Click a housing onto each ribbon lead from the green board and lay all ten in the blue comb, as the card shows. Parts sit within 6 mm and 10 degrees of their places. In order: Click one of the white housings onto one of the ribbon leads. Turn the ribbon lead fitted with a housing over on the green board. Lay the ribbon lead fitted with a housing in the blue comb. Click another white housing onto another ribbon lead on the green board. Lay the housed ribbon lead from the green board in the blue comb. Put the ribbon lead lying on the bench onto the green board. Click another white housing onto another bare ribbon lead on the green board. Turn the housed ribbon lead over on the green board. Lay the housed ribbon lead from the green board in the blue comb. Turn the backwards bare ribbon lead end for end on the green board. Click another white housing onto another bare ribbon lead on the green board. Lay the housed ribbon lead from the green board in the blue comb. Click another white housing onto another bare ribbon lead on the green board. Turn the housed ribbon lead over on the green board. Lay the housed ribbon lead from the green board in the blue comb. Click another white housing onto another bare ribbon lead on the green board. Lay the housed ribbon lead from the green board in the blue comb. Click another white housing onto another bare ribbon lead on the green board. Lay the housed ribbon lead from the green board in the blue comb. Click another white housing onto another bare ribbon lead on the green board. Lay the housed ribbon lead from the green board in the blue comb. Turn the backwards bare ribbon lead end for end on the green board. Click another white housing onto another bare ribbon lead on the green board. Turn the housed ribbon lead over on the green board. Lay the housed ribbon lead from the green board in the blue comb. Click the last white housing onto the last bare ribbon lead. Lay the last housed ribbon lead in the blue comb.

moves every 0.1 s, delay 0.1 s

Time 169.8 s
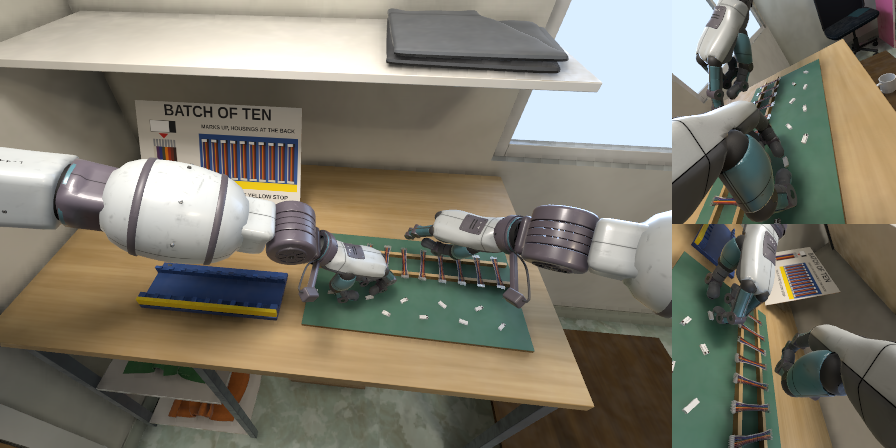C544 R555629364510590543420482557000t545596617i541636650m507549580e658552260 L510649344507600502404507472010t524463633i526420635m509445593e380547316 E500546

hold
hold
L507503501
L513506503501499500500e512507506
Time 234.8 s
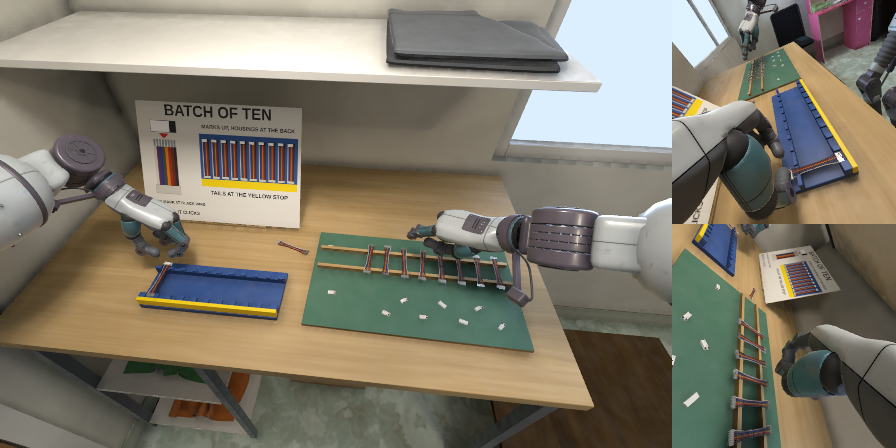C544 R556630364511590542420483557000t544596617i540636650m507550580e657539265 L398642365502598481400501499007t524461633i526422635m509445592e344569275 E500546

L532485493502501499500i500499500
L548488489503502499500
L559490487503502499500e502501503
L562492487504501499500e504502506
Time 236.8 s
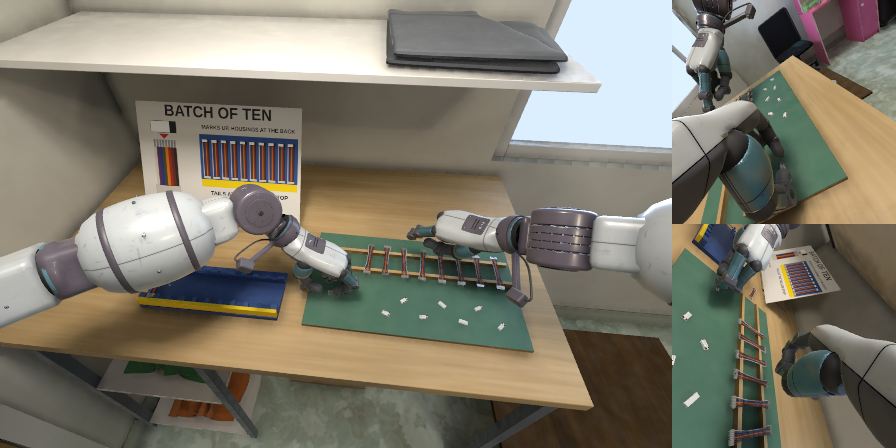C544 R556630364511590542420483557000t544596617i540636650m507550580e657539265 L491649346507600499401507509009t524463633i526421635m509445592e367586294 E500546

L504504503500494500500
L508507505500490500500
L507509504500492500500
L504508502
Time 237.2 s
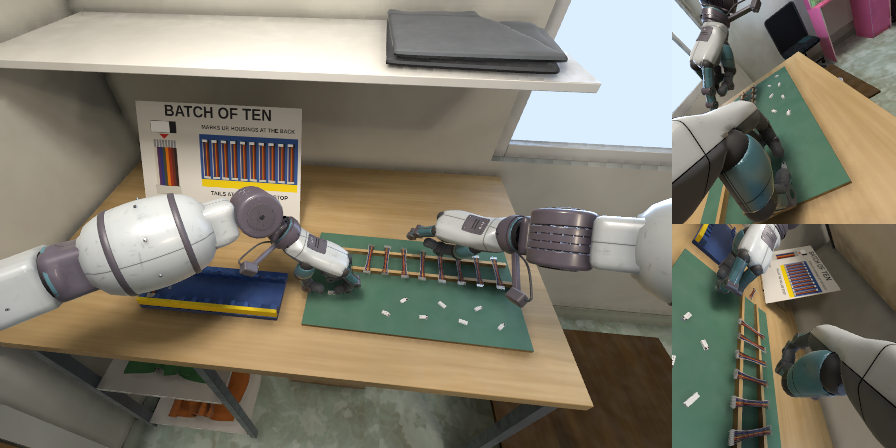C544 R556630364511590542420483557000t544596617i540636650m507550580e657539265 L493651348507600499400507501009t524463633i526421635m509445592e368587294 E500546

L501508501501499500500
L500507500
hold
hold
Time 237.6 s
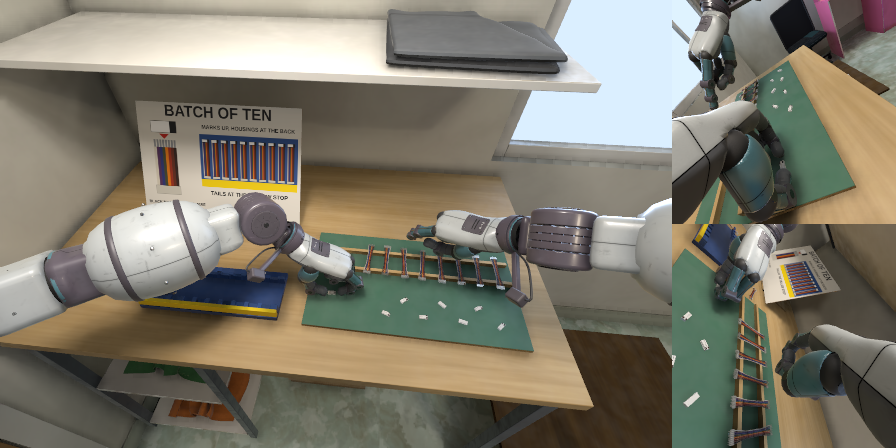C544 R556630364511590543420483557000t544596617i540636650m507550580e657539265 L493654348507600500400507499009t524462633i526421635m509445592e368588293 E500546

hold
Lt500499501i500501500
Lt500495501i500505500
hold
Li500505500
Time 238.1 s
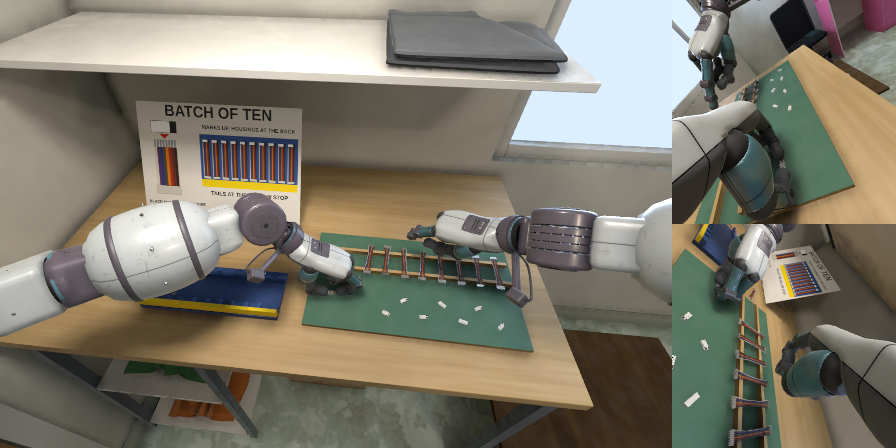C544 R556630364511590543420483557000t544596617i540636650m507550580e657539266 L493653348507600500400507499004t524460633i527425635m509445592e368588293 E500546

Lt500497500i500505500
Lt500502500i500501500
Lt500499499i500502499m500500499
Lt501497498i501503498m500501496
Lt501498499i501502499
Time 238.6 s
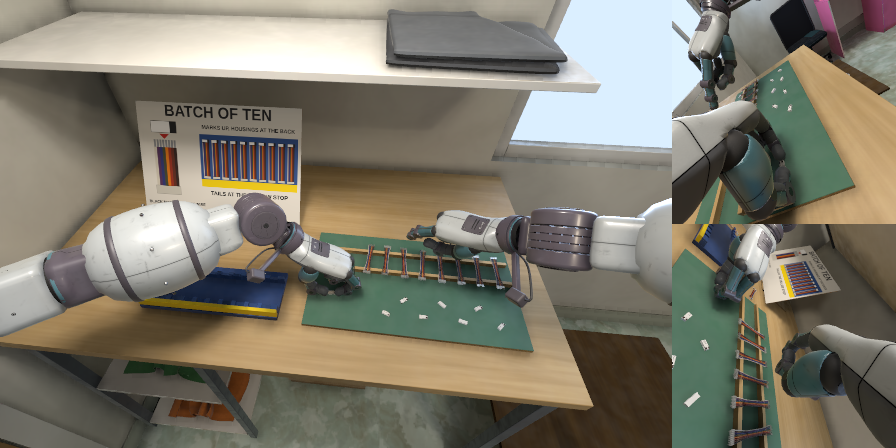C544 R556630364511590542420483557000t544596617i540636650m507550580e657539266 L493653348507600500400507499003t524460633i527427635m509445592e368588293 E500546

Lt501496499i501504499m500500496
L500502500i500504498m500500496
Lt500495499i500505498m500500496
Lt501494498m500500496
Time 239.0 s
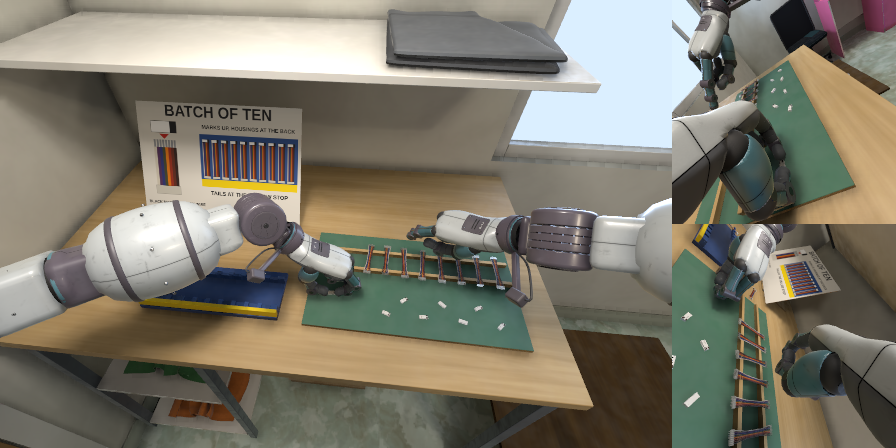C544 R556630364511590543420483557000t544596617i540636650m507550580e657539266 L493654348507600500400507499003t524460633i527427635m509446586e368588293 E500546

hold
Lt501493498i501506497m500500497
hold
Li501507497m500499497
hold
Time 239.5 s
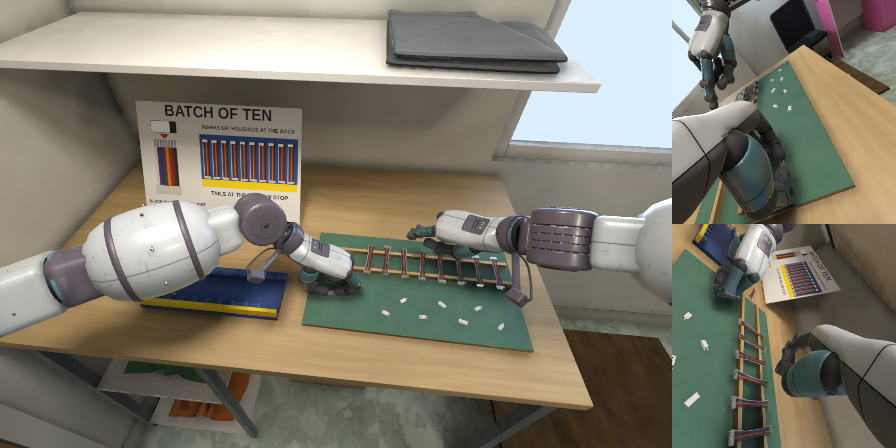C544 R556630364511590543420483557000t544596617i540636650m507550580e657539266 L493653348507600500400507499003t524460633i527427635m509446582e368588293 E500546

hold
L500500500m500499498
L500498500
L500493501
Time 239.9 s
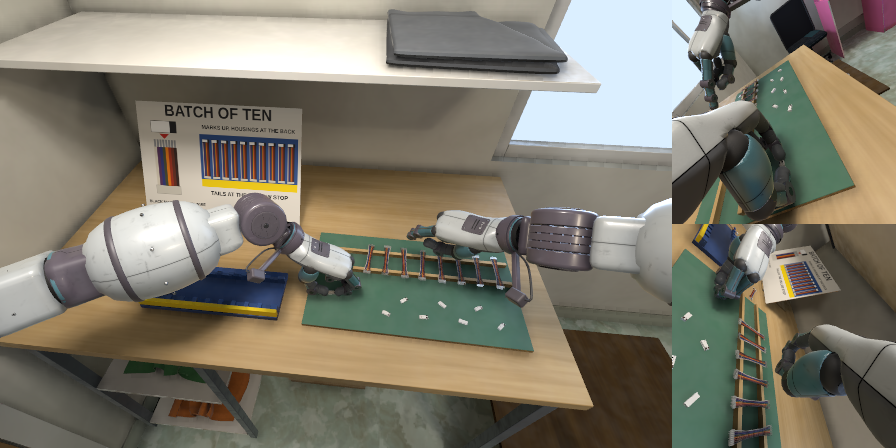C544 R556630364511590542420483557000t544596617i540636650m507550580e657539265 L493653348507600500400507500004t524460633i527427636m509444579e368588293 E500546

L500489501
L501485503499500500500
L504484506498501500500
L512481520497502500500e516491520
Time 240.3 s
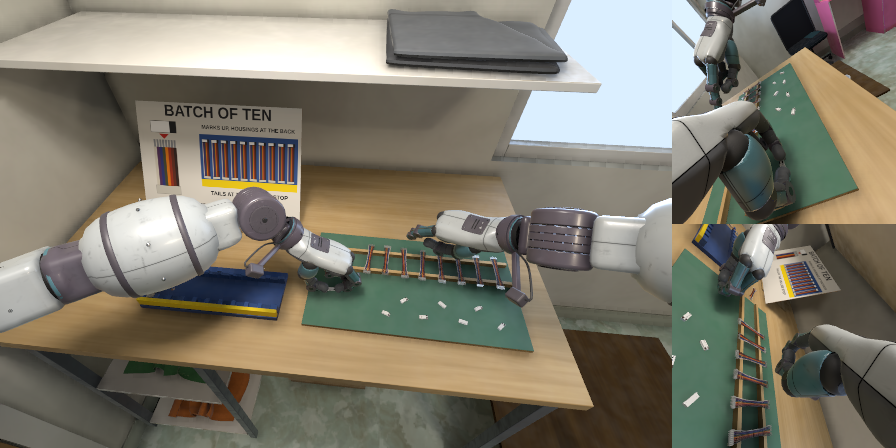C544 R556630364511590543420483557000t544596617i540636650m507550580e657539266 L493649349507600500400507499004t524460633i527427635m509444578e369586295 E500546

L520480533497502501500
L527484543496502501500
L530491546496503501500
L531497548496503500500
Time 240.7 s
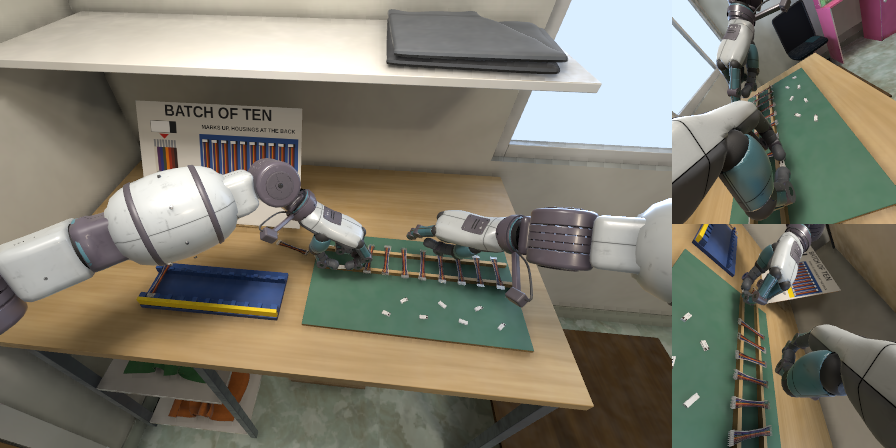C544 R556630364511590542420483557000t544596617i540636650m507550580e657539265 L502642362506600494400506502004t524460633i527427635m509444578e384584308 E500546

R499500500 L531501547496502500500e554498531
R492501501500501500500 L531510543496502500500e555499527
R483503503500502500500 L529516538497502501500
R468508507500504500500 L521520523498502501500
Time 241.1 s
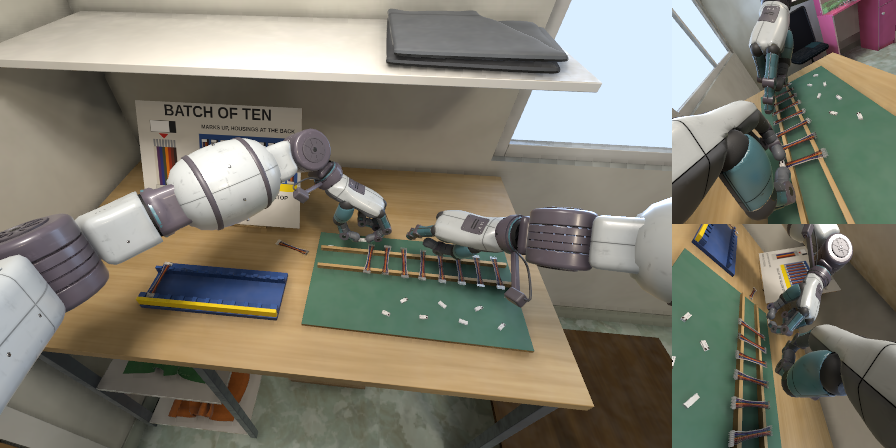C544 R554630364511590542420483558000t544596617i540636650m507550580e655540268 L514643381506599487400507506004t524460633i527427635m509444578e407584319 E500546

R459510509500506500500 L511517510
R462510507500505500500e477516535 L503511502
R473507505501504500500e484510524
R487503502
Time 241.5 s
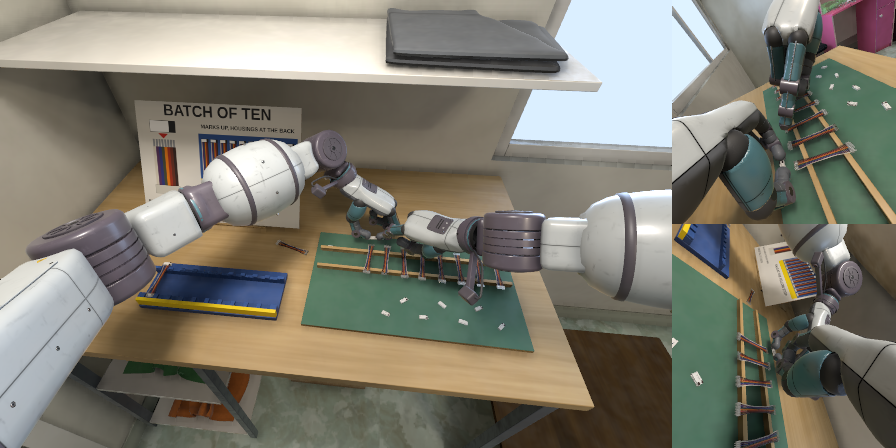C544 R540634367514590541424483563000t544596617i540636650m507550580e647546281 L519649385505599486400506507004t524460634i527427635m509444578e413586319 E500546

L501501499500500500500
hold
hold
R496512497500499500500 L499501499501500500500
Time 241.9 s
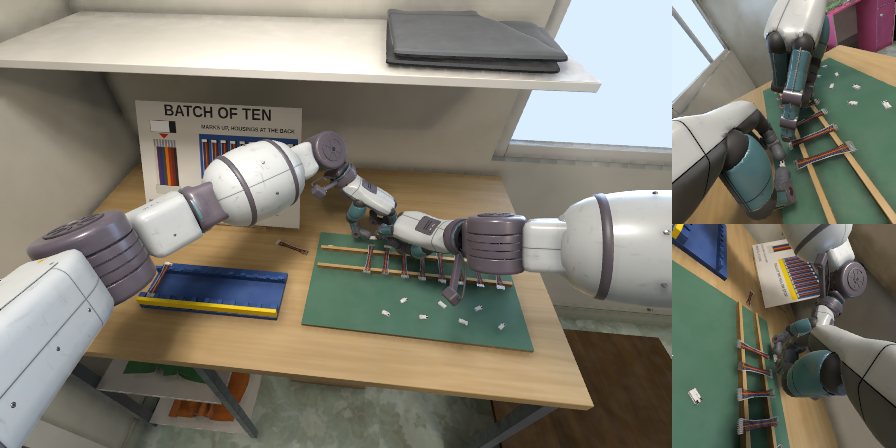C544 R538635368514590541425482564000t544596617i540636650m507550580e646547282 L519649385505599486400506507004t524460634i527427635m509444578e412586320 E500546

R492522495 L498501497503501501500
R492526494 L498502496504501501500
R495520497 L498502497504501501500
R498515498 L498502497503501501500
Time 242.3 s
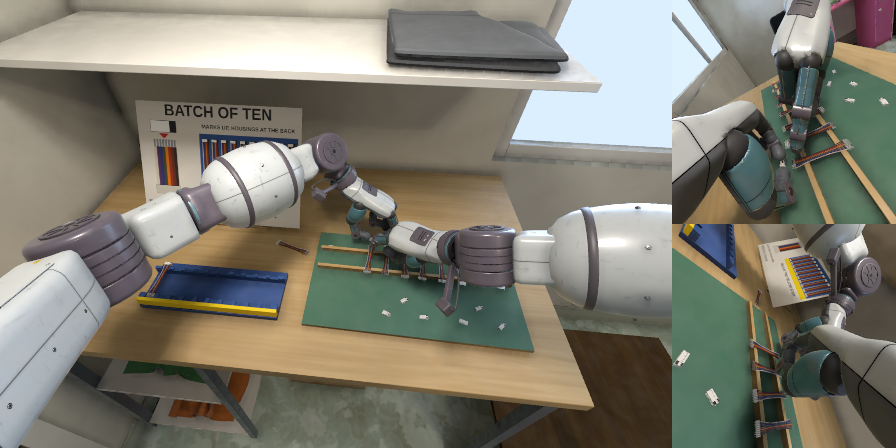C544 R536642366514590541425483563000t544596617i540636650m507550580e645553284 L518650384504599490400505508004t524460634i527427635m509444578e410586319 E500546

R499511499 L499502497503501501500
R500508500
R500506500
R501507499e498500502
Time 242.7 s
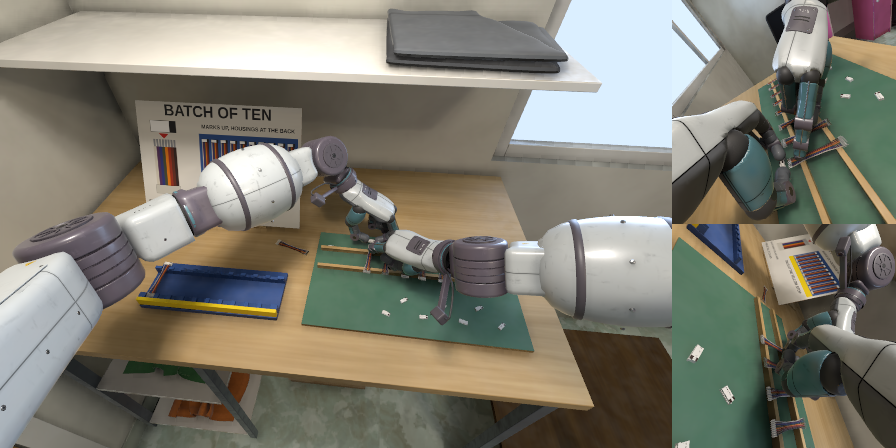C544 R535646366514590542425482563000t544596617i540637649m507550580e644555284 L518650383503600493401504509004t524460634i527427635m509444578e409586319 E500546

R501508499
R501508500i501497501
R501510500
R501510500i502494502
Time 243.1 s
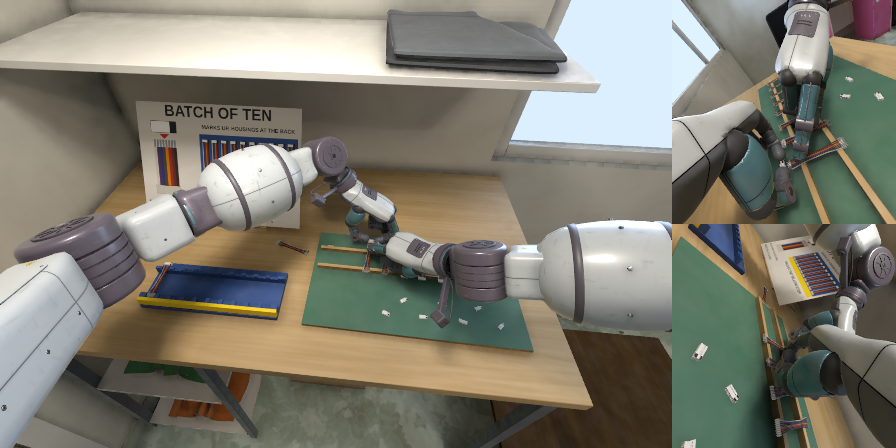C544 R535648366512590543425480563000t544596617i538640648m507550580e644556284 L518651383503600493401504509004t524460634i527427635m509444578e409586319 E500546

R502511500i503493503
R502513501
R501514501i504491503
R501513501i505489504
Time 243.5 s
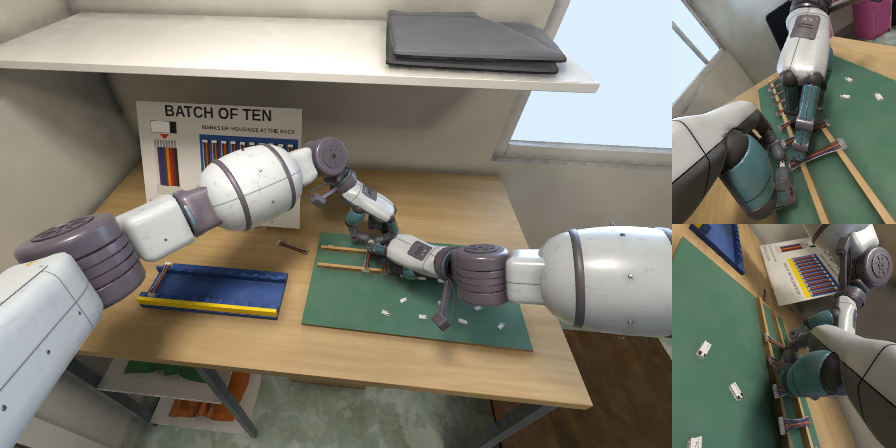C544 R535649366510589544425478562000t544596617i537642647m507550580e645558282 L518651384503600493401504509004t524460634i527428635m509444578e409586319 E500546

Ri505488504
Ri506489504 L500501502
Ri506488505
Ri506487505
Ri507486505
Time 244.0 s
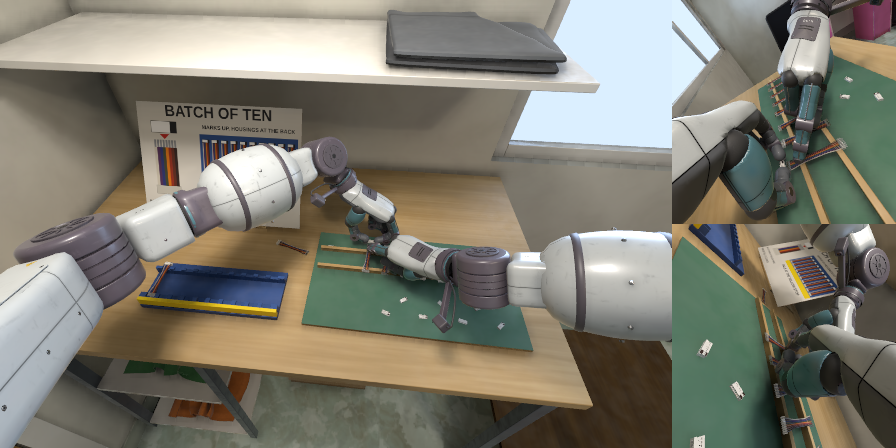C544 R535649366509589545426476562000t544596617i538642647m507550580e645559282 L517651384503600493401504509004t524460634i527428635m509444578e409586319 E500546

Ri507484505 L500501503
Ri507483506
Ri507482506 L500501503
Ri506482506
Ri506481506
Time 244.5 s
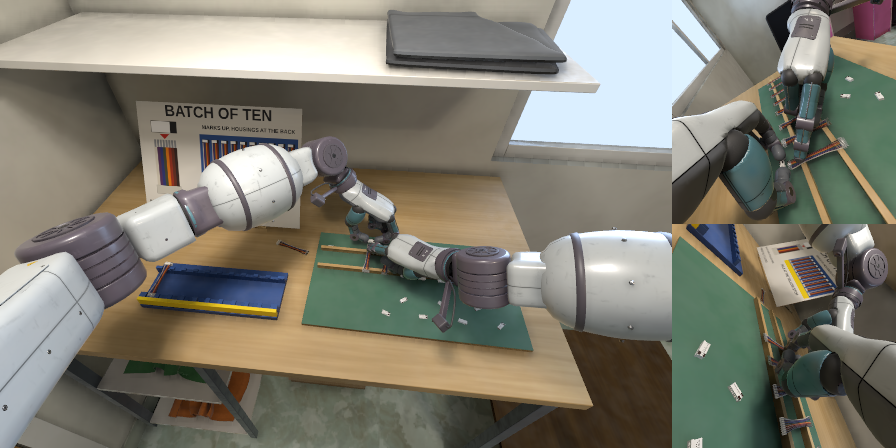C544 R535649366509589545426476563000t544596617i540640648m507550580e645559282 L518651384503600493401504509004t524460634i527428635m509444578e409586319 E500546

Ri506480506
Ri506479506 L498501501
R500513500 L497502499501499500500
R500513501i505478506 L496502498
R499514501
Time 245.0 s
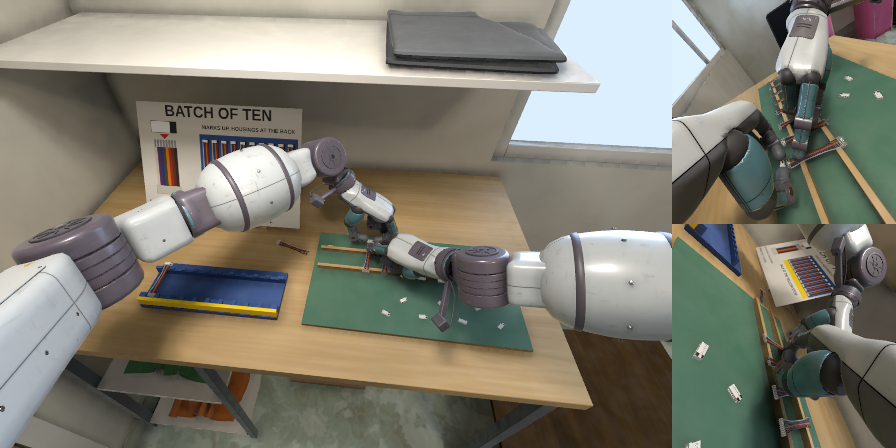C544 R535648367509589545426475563000t544596617i540638649m507550580e645559282 L517651383503600494400503509004t524460634i527428635m509444578e408587319 E500546

R499514501i505478506 L499501501
R500514502 L500502501
R500515502 Lt501492496i501506497
R500515501
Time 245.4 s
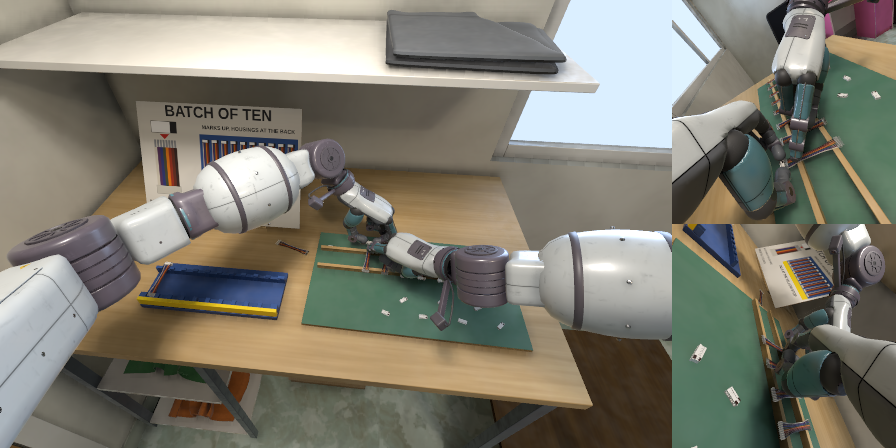C544 R534648367508589545426475562000t544596617i540636650m507550580e645559282 L516651383503600494400503509004t524460634i527427636m509444578e407587318 E500546

Ri505480505 L500503502
R501515501495500492500
hold
L500503502
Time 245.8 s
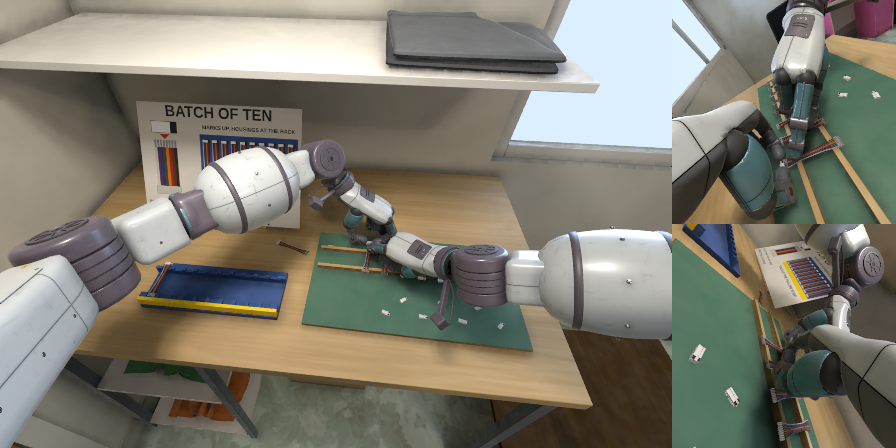C544 R534648368508589545426475562000t544596617i540635650m507550580e645559282 L516651383503600494400504509004t524460633i527427636m509444578e407587319 E500546

Ri505481505
L500502501
hold
Ri505482504 L501502501
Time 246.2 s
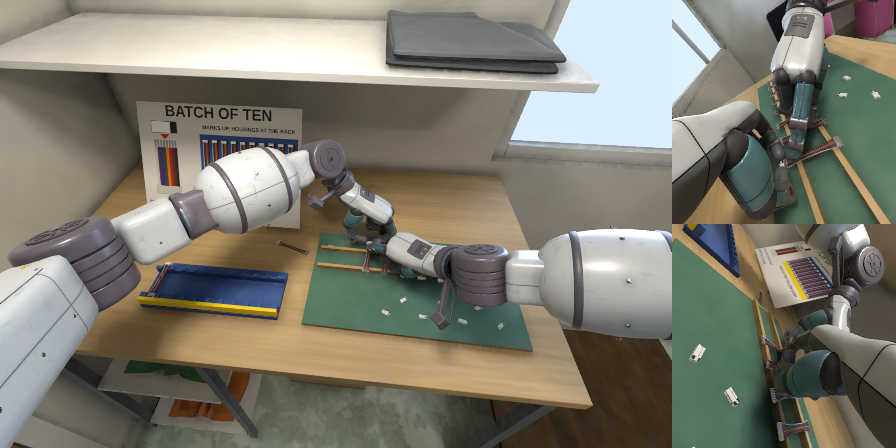C544 R534648367508589545426475562000t544596617i540635650m507550580e645559282 L516651383503600494400503509004t524459633i527427636m509444578e407587318 E500546

hold
R501516500 L502502501
L502502501
L502502501
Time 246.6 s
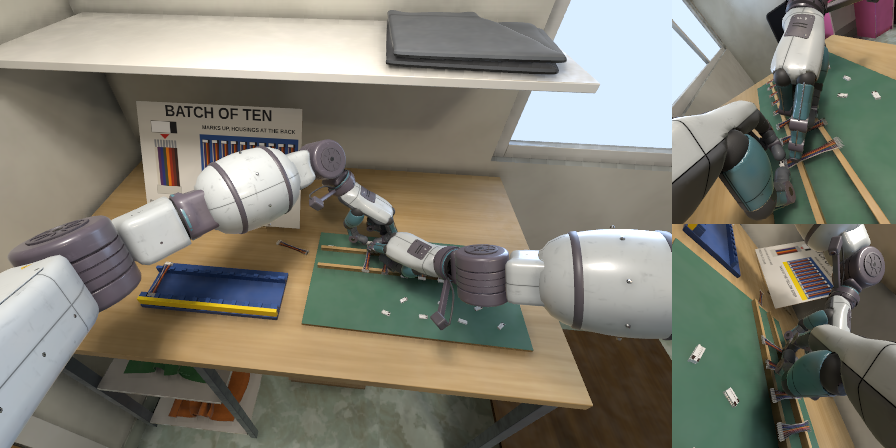C544 R534648367508589545426475562000t544596617i540635650m507550580e645559282 L517651383503600494400503509004t524460633i527427636m509444578e408587318 E500546

L502501501500502501500
Ri505482505 L501501501500504500500
Ri505483505 L501501501500506500500
L500502500500508500500
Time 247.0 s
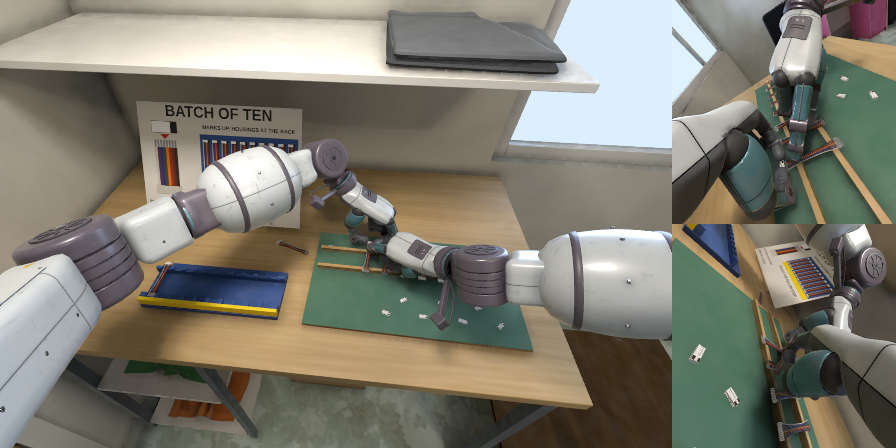C544 R535648367508589545426475562000t544596617i540636650m507550580e645559282 L517651382503600494401503513004t523460633i527427636m509444578e409587319 E500546

L500502500499506500500
L500502501499503500500
hold
hold
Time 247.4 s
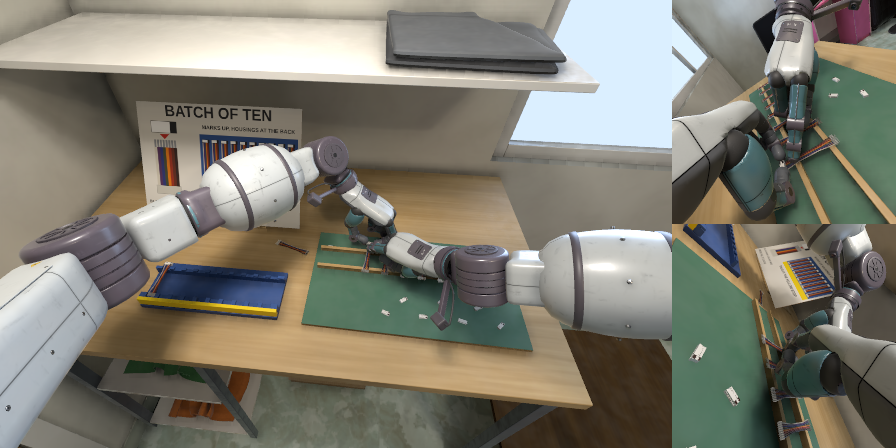C544 R535648367508589545426475562000t544596617i540636650m507550580e645559282 L517651382502600494402503519004t523460633i527427636m509444578e410587319 E500546

Lt502494498i501505498
Lt500498499i500502499
Lt500501500i500499500
hold
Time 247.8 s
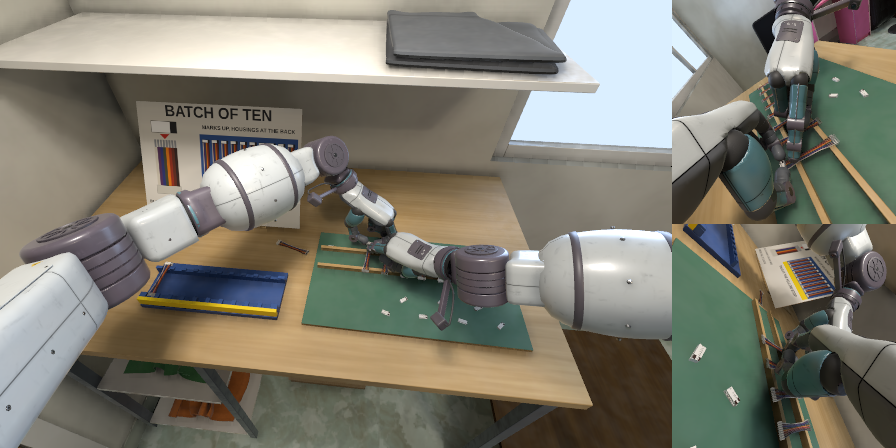C544 R535648367508589545426475562000t544596617i540636650m507550580e645559282 L517651382502600494402503519004t524460633i527428636m509444578e410587320 E500546

Ri505483504 Lt500501500i500498500
Lt500502500
Lt500504500i500497500
Li499495500m500501504
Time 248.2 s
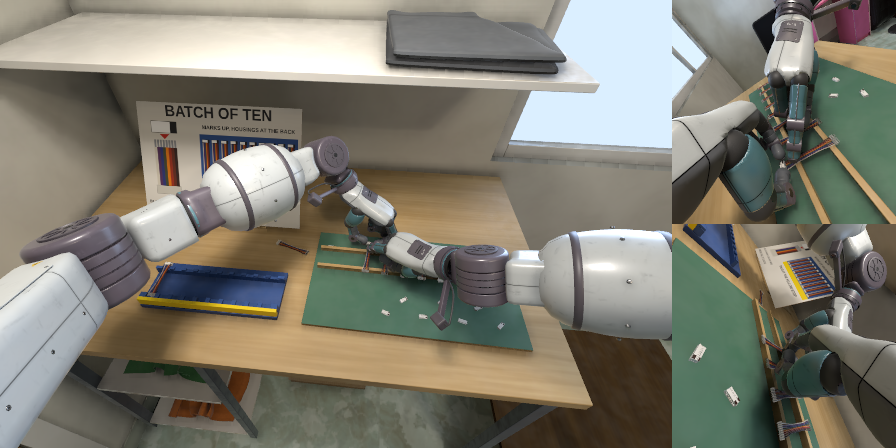C544 R534648367508589545426475562000t544596617i540636649m507550580e645559282 L517651382502600494402503519007t523462633i527425636m509444578e410587319 E500546

Lt500501500m500501507
Lm500500507
Lt501499500m500500508
Lm500500507
